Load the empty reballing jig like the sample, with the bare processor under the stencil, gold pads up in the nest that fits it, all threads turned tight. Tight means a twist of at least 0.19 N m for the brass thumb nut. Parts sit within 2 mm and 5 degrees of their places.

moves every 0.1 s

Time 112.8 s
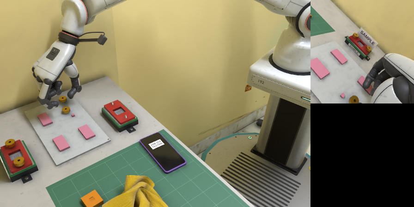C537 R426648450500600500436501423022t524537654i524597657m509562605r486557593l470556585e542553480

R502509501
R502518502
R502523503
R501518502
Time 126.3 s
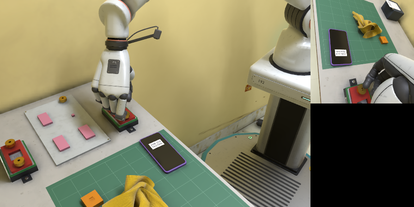C537 R478647439504597523483523404022t524537654i524597656m509562605r486558593l470556585e563525472

hold
R496503501
R492503503
R492504508
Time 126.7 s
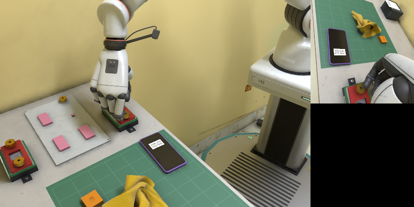C537 R476647440504597523483523404022t524537654i524597656m509562605r486558593l470556585e562526472

R496503513i499504503
R501504515
R507504515i499502502
R512505512i499501502
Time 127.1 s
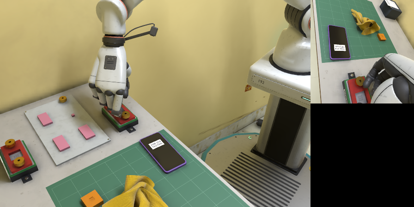C537 R475647445504597522483523404023t524537654i523599657m509562605r486558593l470556585e562525474

R516505507i499500501
R516505500
R515505495i500500501
R512504491i499500501
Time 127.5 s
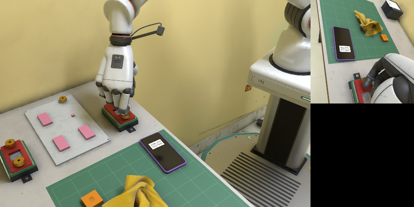C537 R480647445503597522482523404022t524536654i524597657m509562605r486558593l470556585e565522474

R508504488
R503504486i499501501
R498504486
R493503490
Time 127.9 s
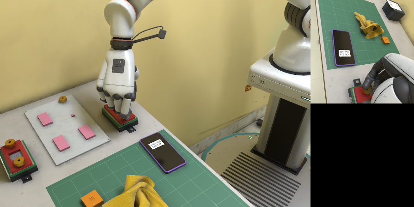C537 R481648440504597523482523404020t524537654i524594656m509562605r486558593l470556585e565523472

R490502495i499505502
R488502501
R489503506i499506502
R491503511
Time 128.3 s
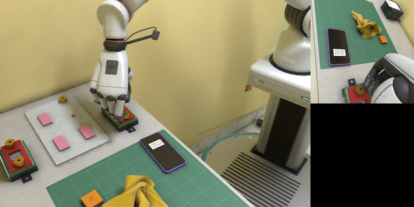C537 R476648439504597523483523404021t524537654i524596656m509562605r486558593l470556585e562526472

R496503515
R502503516i499503502
R508504515
R512503511i500500501
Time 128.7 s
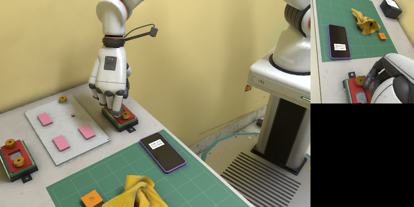C537 R475647445503597523482523404024t524537654i523600657m509562605r486558593l470556585e562525474

R517503506i500498500
R518503499i500498500
R516502493
R511502489
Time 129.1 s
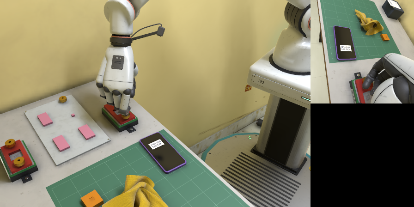C537 R481648445504597523482523404021t524536654i524595656m509562605r486558593l470556585e565522474

R506502486
R501502484
R496501486i499506502
R491501491
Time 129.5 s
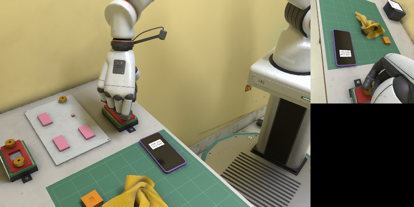C537 R481648440504597524483524404020t524537654i524594656m509562605r486558593l470556585e565523472

R488502495i499506502
R488502500i498506502
R489502506i498506502
R492502511i498506503
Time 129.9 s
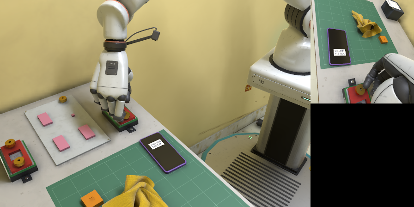C537 R476648439504597523483524404022t524537654i524597656m509562605r486558593l470556585e562526472

R495503515
R501503516
R507504516i499501502
R512505512i499499502
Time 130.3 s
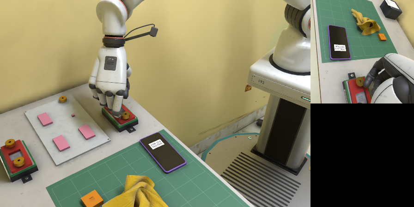C537 R475647444504597522483523404024t524537654i523601657m509562605r486558593l470556585e562525474

R515505508i500498501
R516505502i500497501
R515505496i500497501
R512505490
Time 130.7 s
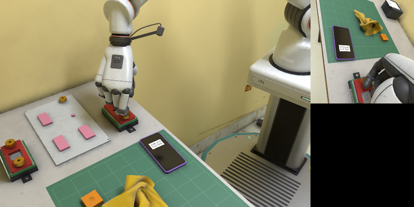C537 R480647445503597522482523404022t524536654i524597657m509562605r486558593l470556585e565522474

R509505487
R502503486
R497502486
R492502489i499507502
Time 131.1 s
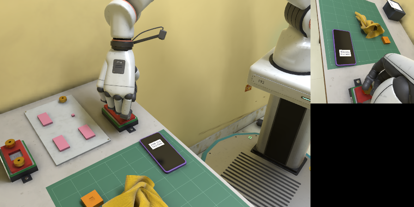C537 R481648440504597523483524404019t524537654i525591656m509562605r486558593l470556585e565523472

R489502494i498508502
R488502501i498508502
R489503506i498508502
R491503512
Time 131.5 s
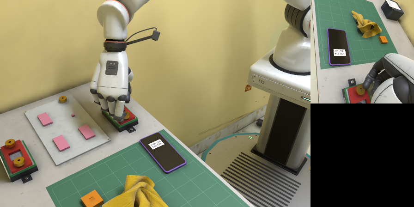C537 R476648439504597523483523404021t524537654i524596656m509562605r486558593l470556585e562526471

R495503515
R501504517
R507504516
R512505512i499500502
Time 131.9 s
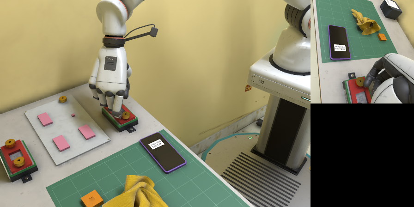C537 R476647444504597522483523404024t524537654i523602657m509562605r486558593l470556585e562525474

R515505508i500498502
R516505502i500497502
R515505496i500497501
R512505490i500498501
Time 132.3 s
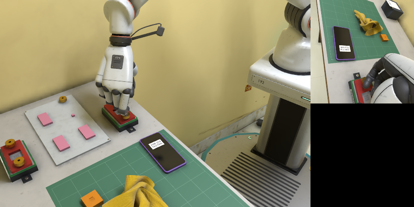C537 R480647445503597522482523404022t524536654i524597657m509562605r486558593l470556585e565522474

R509505487
R502503486i499502502
R497503486
R492502492i499506502
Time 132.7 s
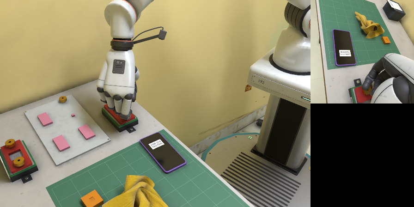C537 R481648440504597523483524404019t524537654i525591656m509562605r486558593l470556585e565523472

R490502498i498508503
R493502501i498508503
Ri498507503
R499503501i498508503
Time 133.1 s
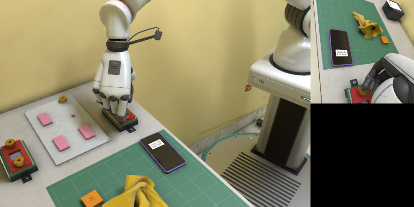C537 R478648439504597523483523404020t524537654i524594656m509562605r486558593l470556585e563525472

hold
R499503500500500500500i498508503
R499501496497495501500i498508503
R498500492493490501500i498508503
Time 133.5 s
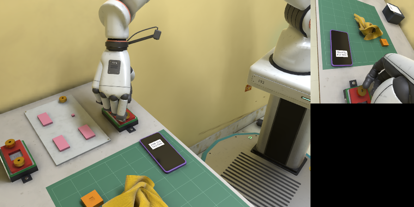C537 R478648438502598520488520403022t524537654i524598657m509562605r486558593l470556585e563525472

R499504491490487500500
R500508494489487500500i499501500
R501510497488487500500i501495498
R501511498489488499500i501494498
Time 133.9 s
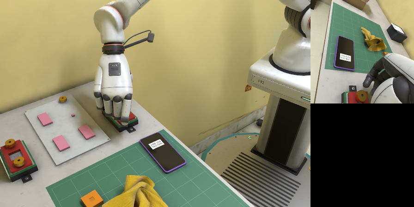C537 R477651434500600504508504400023t524536654i523599658m509562605r486558593l470556585e557530474

R500508500493493499500
hold
hold
Rt500502500i501496499
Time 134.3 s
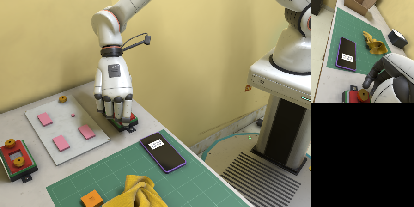C537 R477653434500600500512500401022t524537654i524597657m509562605r486558593l470556585e554534475

Rt500504500i501494499
hold
Rt500503500i500495500
Rt500502500i500496500
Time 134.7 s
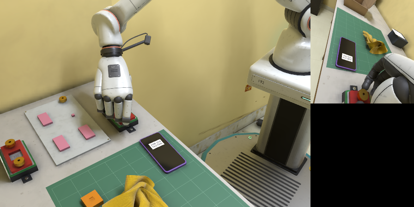C537 R477653434500600500512500401014t524541654i525590656m509562605r486558593l470556585e554534475

Rt500502500i500496500
Rt500503500i500500501
Rt500503500i500501500
Rt500504500
Rt500504500
Rt500502499i500496498
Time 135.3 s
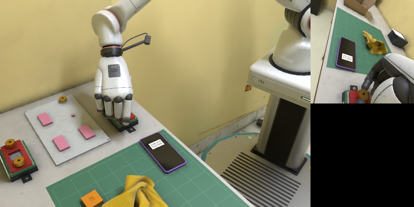C537 R477653434500600500512500401010t524545655i525590657m509562605r486558593l470556585e554534475

Rt501509496i502489495m500500497r500500497l500500497
Rt502516492i503482491m500499495r500500496l501500496
Rt503519492i504481491r500500496
Rt502519492m500500495r500500496l501501496
Ri503482492m500500495r500500496
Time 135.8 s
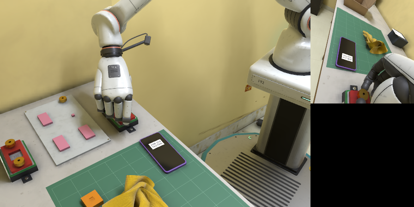C537 R477653434500600500512500401007t525547654i526587656m509561600r486558589l470556581e554534475

Rr500501496l501501497
Rm500500496r500501496l500501497
Rm500500496r500501496l500501497
hold
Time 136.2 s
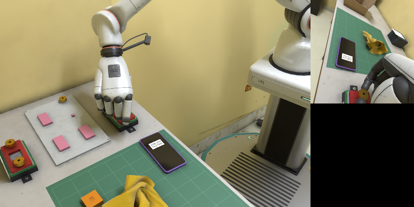C537 R477653434500600500512500401007t524547654i525587656m509562594r486558584l470558576e554534475

Rm500501496r500501496l500501497
R502499500500501501500
R502499501500508500500
R501499501501515500500m500502499r499502498l500501498
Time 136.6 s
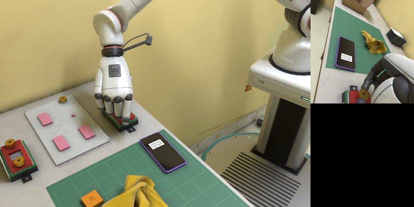C537 R477653434500600500507499400007t524547654i525587656m509563590r486559580l469559573e555532475

R501499501501519500500
R501498501500520501500
R501498502500520501500
R501498502500519501500
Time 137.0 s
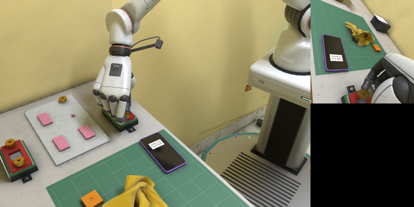C537 R477653434501600500478500402007t522547654i525586656m509564589r486561579l469560572e560527476

R501498502500519501500
R502498502501520501500
R502499502501520501500t506518491
R502498502500519501500
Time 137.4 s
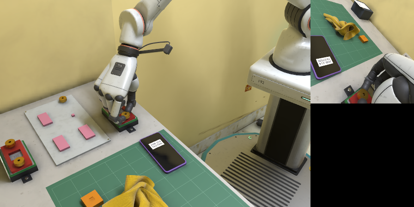C537 R477653435501600500451500413006t521548654i525586656m509564589r486561579l469560572e566522475

R502498502500519501500
R501499502501520501500
R501498502501520501500
R502498502501518501500
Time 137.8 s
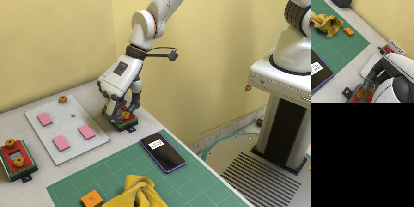C537 R477653435500600500428500431006t522548653i525586656m509564589r486561579l469560572e571518474

R502498502501512501500
hold
hold
R501498502500500500500t505513494i502487494
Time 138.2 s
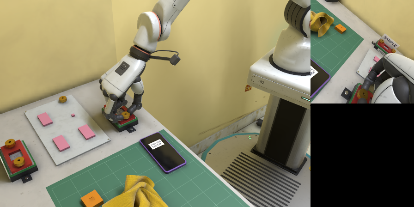C537 R477653435500600500421500439006t522548653i525587656m509564589r486561579l469560572e573517473

Rt502504498i501495498
Rt500499500i500501500
Rt500499500
R501499502t500498500i500501500
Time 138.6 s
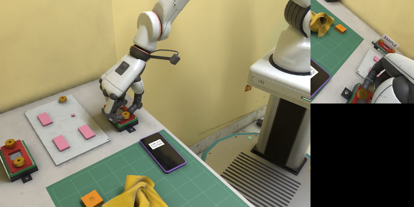C537 R478653435500600500421500439009t521547654i525589656m509564589r486561579l469560572e573517473

Rt500498500i500501500
Rt500494500i499504499m500499502r500499502l500499502
Rt501494500i499505499m500499508
Rt502495501m500499508r500497509l501497507
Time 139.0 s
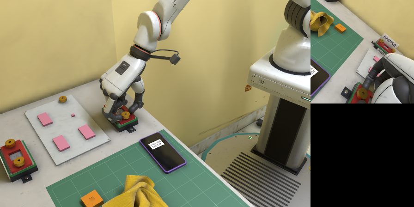C537 R477653436500600500421500439015t521542654i524593656m509563592r486560581l468559573e573517473

Rm500500509r500498506l502496506
R501499500500499500500t502499501i500500501m499499508l501498507
R500499499500492500500i500499501m499499507r500498505l501499505
R500499499500484500500l500501504
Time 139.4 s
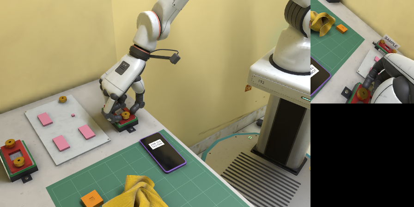C537 R477653435500600500424500435018t524539655i524595656m509562603r486557588l469555581e572517473

R500499500499481500500m500500502l501500503
R501499500499481500500r500500502l501500502
R501500500500480500500r500501502
R500500499500481499500r500501502
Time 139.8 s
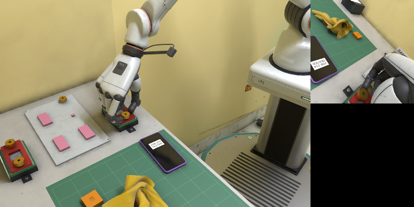C537 R477653435499600501446500416018t524539655i524594657m509562605r486556592l470555584e568520475

R500499500499481499500
R501500500499481499500r500501501
R501500499499481500500
R500499499500482500500
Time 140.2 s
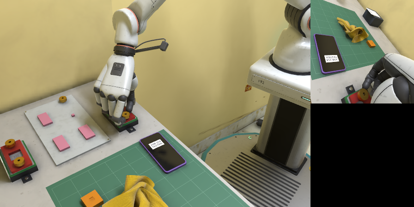C537 R477653435500600500473500404018t524539655i524594657m509562605r486557594l470555585e562525476

R501499500500489499500
hold
hold
Rt500502500i500497500
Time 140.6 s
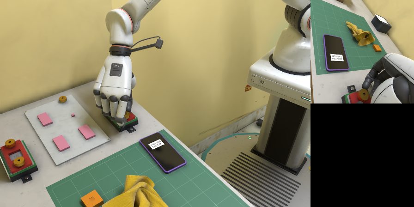C537 R477653435500600500482500402018t524539655i524594657m509562605r486557594l470555585e560527476

Rt500505500i500495500
hold
Ri501495500
Ri501494500
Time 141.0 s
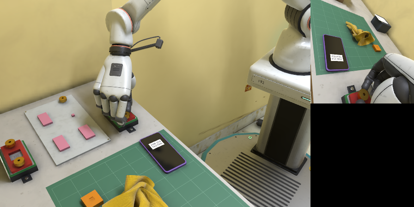C537 R477653435501600500482500402010t524544655i525590657m509562605r486557594l470555585e560527476

Rt500501500
Rt500502500i500500499
Rt500499500i500498499
Rt501506497i501491496m500500498r500500498l500500498
Rt502513494i503483493m500500495r500500496l501500496
Rt502519491i504479489r500500496
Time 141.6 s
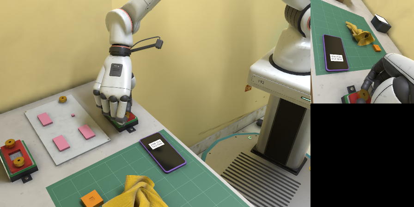C537 R477653434501600500482500402007t524546654i526586656m509562602r486557591l470556582e560527476

Rm500500495r500500496l501501496
Rt502519492i503480490m500500496r500500496l501501496
Rm500500496r500500496
Ri504480490m500500496r500501496l500501497
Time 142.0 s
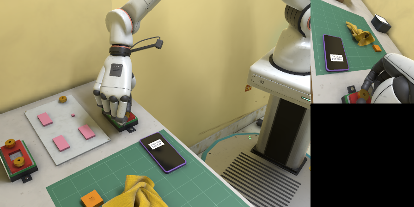C537 R477653434501600500482500402006t524547654i525586656m509562596r486557586l470557578e560527476

Rm500500496r500501496l500501497
Rm500500496r500501496l500501497
Rm500500496r499501496l500501497
R501499501500501501500
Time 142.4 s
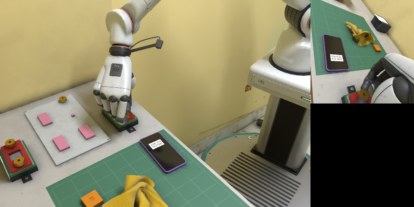C537 R477653434500600500482500402006t524547654i526586656m509562591r486558581l469558574e560527476

R501499501500508501500m500501497r499502498l500501498
R501498502500515500500
R501498502500519500500
R500499502500520501500t505518491m500501500r500502499
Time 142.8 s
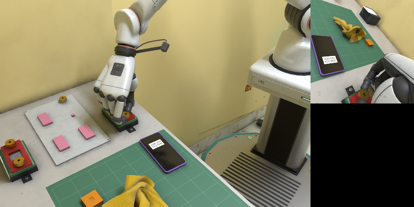C537 R477653434501600500461500408006t522547654i526586656m509563589r486559580l469559573e563524476

R500499502500520501500
R501498503501520501500
R501498503501521501500
R500499503500521501500
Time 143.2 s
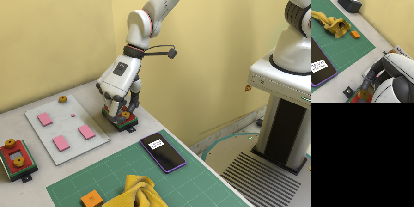C537 R478653434500600500437500423007t521547654i526586656m509564589r486561579l469559572e569520474

R500498504500521500500
R500498504501519500500
R500498504501513501500
Rt508519492
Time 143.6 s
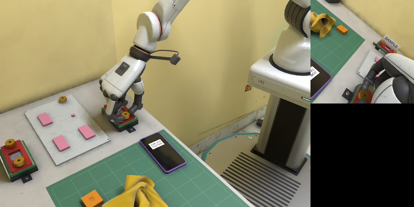C537 R478653434500600500422500438007t522547654i527586656m509564589r486561579l469559572e572517473

hold
hold
R501499501
R501499499t504514494i502484493
